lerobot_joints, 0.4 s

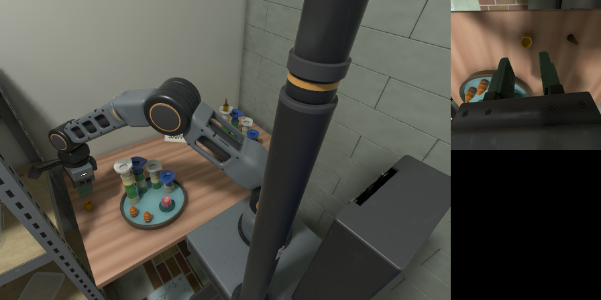R joints -39 44 76 8 55 -63, 485 378 105, -1 15 -99, 99 13 1, 37. Torso joints 518. Base. Camera -174 357 704, 59 -48 -65, -61 -79 4
{"j1.pos": -39.3, "j2.pos": 44.3, "j3.pos": 76.3, "j4.pos": 8.5, "j5.pos": 54.8, "j6.pos": -62.6, "grip.pos": 40, "t1.pos": 517.7, "forward.pos": 0.0, "left.pos": 0.0, "turn_left.pos": 0.0}

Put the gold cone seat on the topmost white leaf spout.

{"j1.pos": -39.5, "j2.pos": 48.3, "j3.pos": 77.8, "j4.pos": 8.4, "j5.pos": 48.9, "j6.pos": -61.0, "grip.pos": 40, "t1.pos": 517.8, "forward.pos": 0.0, "left.pos": 0.0, "turn_left.pos": 0.0}
